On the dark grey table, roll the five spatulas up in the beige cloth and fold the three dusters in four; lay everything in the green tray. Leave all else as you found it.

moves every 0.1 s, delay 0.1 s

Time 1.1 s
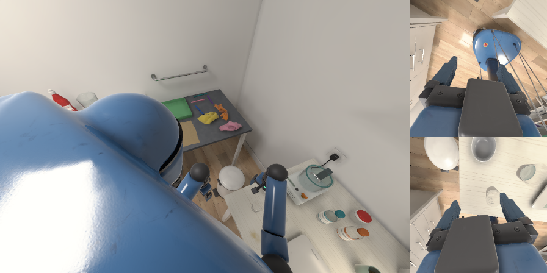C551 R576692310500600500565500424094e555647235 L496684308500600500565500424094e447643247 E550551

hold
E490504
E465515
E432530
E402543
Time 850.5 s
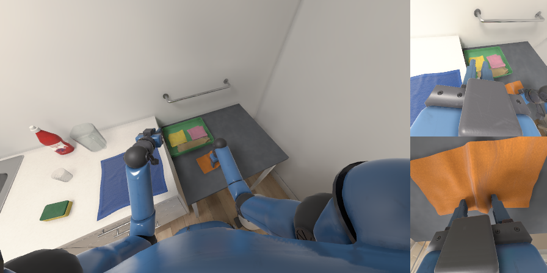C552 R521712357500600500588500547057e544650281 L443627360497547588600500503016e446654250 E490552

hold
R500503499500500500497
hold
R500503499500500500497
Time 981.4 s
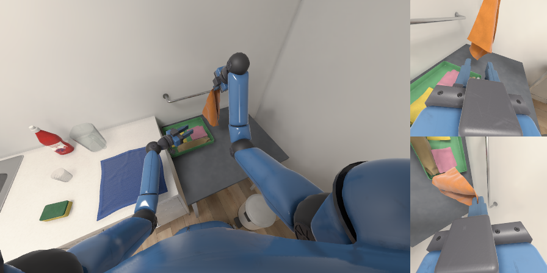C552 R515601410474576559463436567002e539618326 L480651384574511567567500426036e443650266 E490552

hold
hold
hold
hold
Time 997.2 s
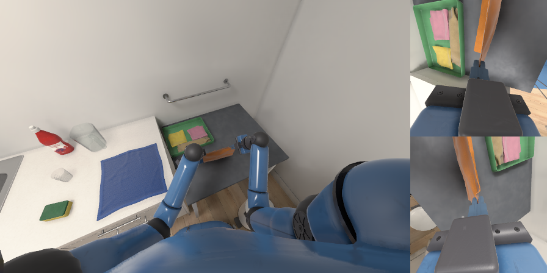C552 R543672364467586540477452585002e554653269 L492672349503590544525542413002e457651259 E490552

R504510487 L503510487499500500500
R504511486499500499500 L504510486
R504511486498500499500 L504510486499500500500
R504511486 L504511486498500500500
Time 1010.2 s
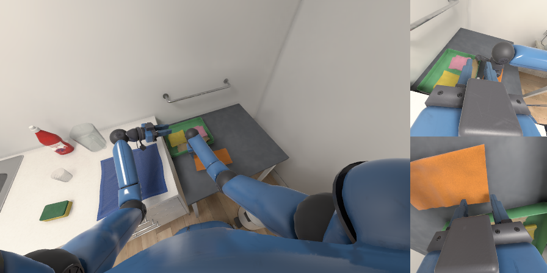C552 R488704369508600502404508475054e524637300 L453639374580532550553501415030e432645273 E490552

R498505499 L497498500
R499503500
hold
hold
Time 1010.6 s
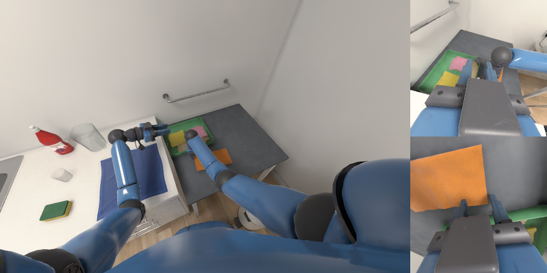C552 R487706369508600502404508475054e524637300 L452638374581531550553500415030e432645273 E490552

hold
R500509499
R500517499500500499500
R500512500
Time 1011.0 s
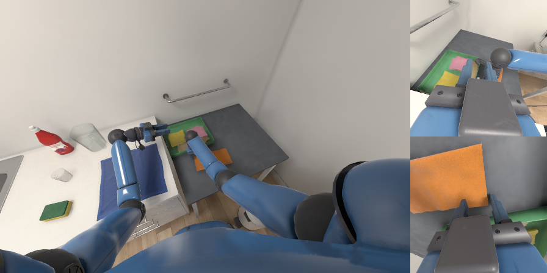C552 R487709369508600502404509475054e524637301 L452638374581531550553500415030e432645273 E490552

hold
hold
hold
R501500499
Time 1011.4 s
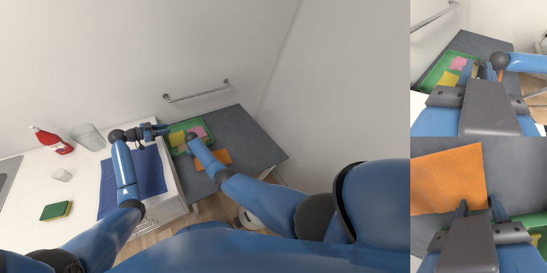C552 R487711369509600502404509475054e523636301 L452638374581531550553500415030e432645273 E490552

R501501500
R500502500
R500503500
L500500500500500499500
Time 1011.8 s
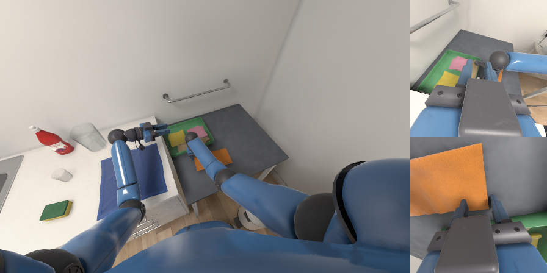C552 R487711369509600502404509474054e523636302 L452638374581531550553500415030e431645274 E490552

hold
hold
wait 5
R500503500500500500482
R501503501
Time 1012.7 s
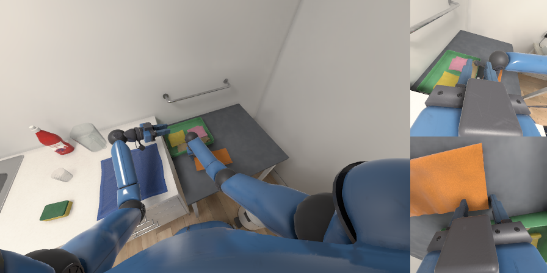C552 R487711369508600502404508474054e523636302 L452638374581530550553500415030e431645274 E490552

R502503501
R503502501
R505502501
R506502502
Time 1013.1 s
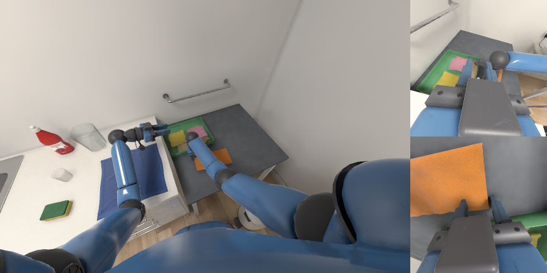C552 R488712370507600502404507474054e524636302 L452638374581530550553500415030e432645274 E490552

hold
R505502501
hold
hold
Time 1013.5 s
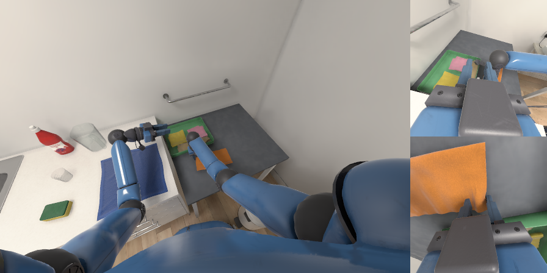C552 R489712370507600502404508474036e524637301 L452638374581530550553500415030e432645273 E490552

hold
R502502500500500499490
R503502500501500498490
R504502500501500498490
R505503500500500498500
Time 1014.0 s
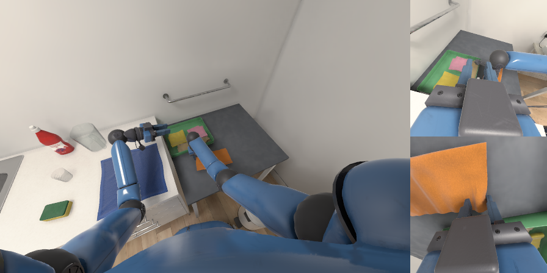C552 R489712370508600503404509475034e524637301 L452638374581530550553500415030e432645273 E490552

R505503501500500498490
R506503501
R506502501500500498500
hold
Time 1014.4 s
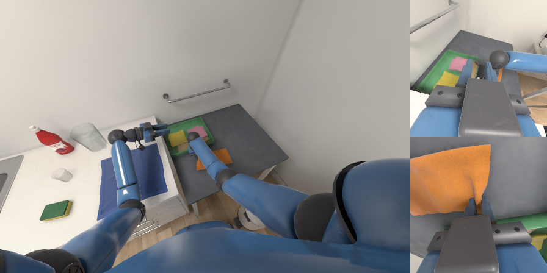C552 R491712370510599503404510475017e525637302 L452638374581530550553500415030e432645274 E490552

R504503500501500498500
hold
hold
hold
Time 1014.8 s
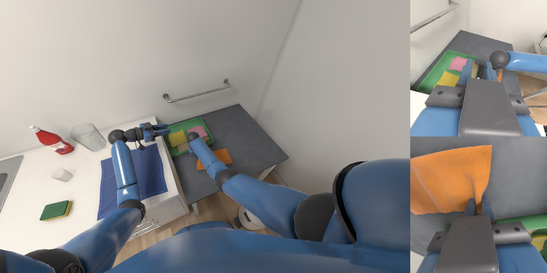C552 R491712371511599503404512475017e525637301 L452638374581530550553500415030e432645274 E490552

R504503500500500499491
R504503500500500499491
R503502500500500499491
R503502500500500499494
R502502500500500499495
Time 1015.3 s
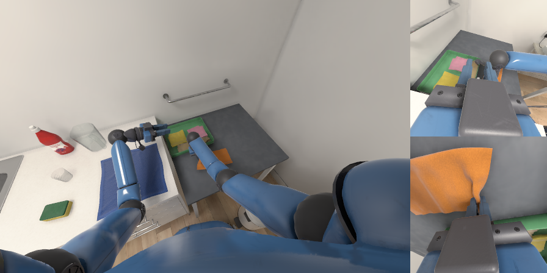C552 R491712371511599503404512475010e525637301 L452638374581530550553500415030e432645273 E490552

R501502500500500499495
hold
hold
hold
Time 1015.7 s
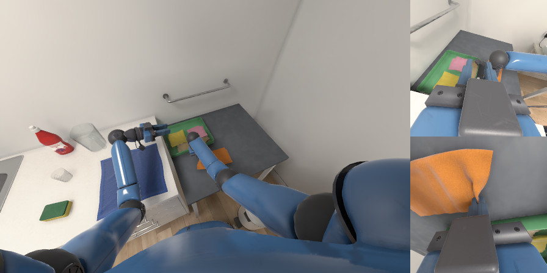C552 R492712371512599503404513475004e524636302 L452638374581530550553500415030e432645273 E490552

R500502500500500500490
hold
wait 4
R501502500
hold
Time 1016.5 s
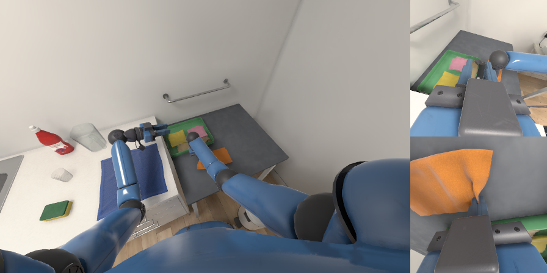C552 R492712371513599504404513475004e524636302 L452638374581530550553500415030e432645273 E490552

R502502500
hold
R502502500
hold
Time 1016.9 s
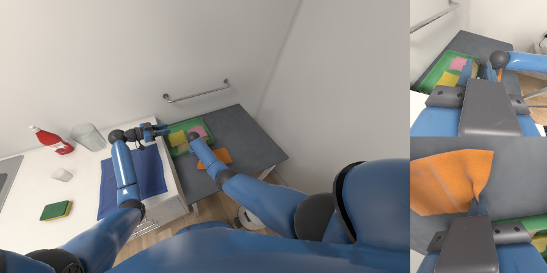C552 R492712371512599504404513475004e524637301 L452638374581530550553500415030e432645273 E490552

hold
R501502499
hold
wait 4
R504488500499502504500
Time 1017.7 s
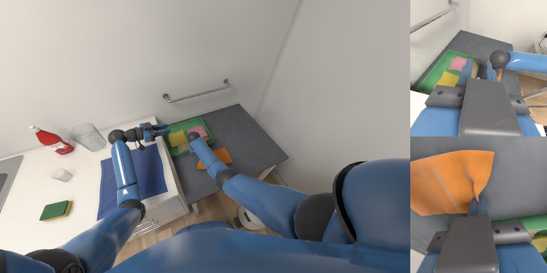C552 R492712371512599504404513475004e525637301 L452638374581530550553500415030e432645273 E490552

R507474501498505507500
R508469502498509508500
R508472502498510507500
R505483501499507505500
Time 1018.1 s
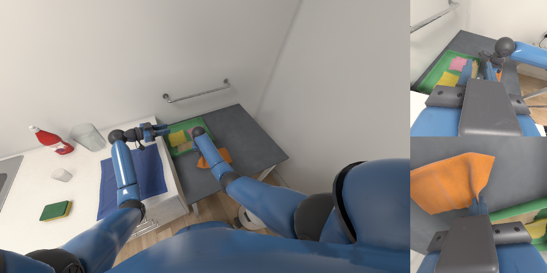C552 R495701371503600501401503485004e529639299 L452638374581530550553500415030e431645273 E490552

R501494501
hold
hold
hold
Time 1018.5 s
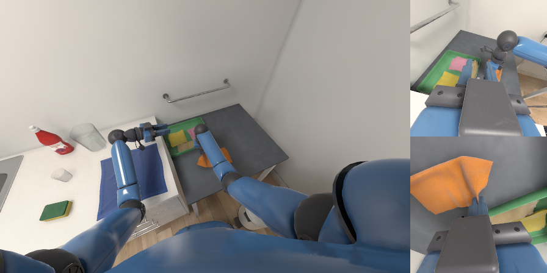C552 R496699372500600500401500489004e531640299 L452638374581530550553500415030e432645273 E490552

hold
hold
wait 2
R505492501501502501500
R510483502502503501500
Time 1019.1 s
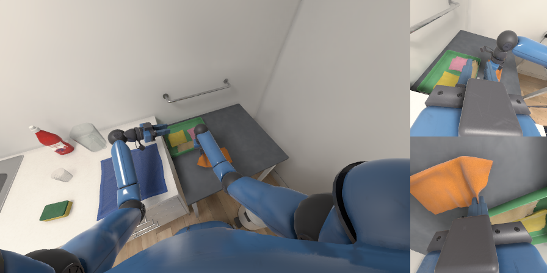C552 R496698372500600500401500489004e531640299 L452638374581530550553500415030e432645273 E490552

R515474504503505502500 L501499500
R519467506504506503500
R521463506505506503500 L501499500
R522464506505507503500 L501499501
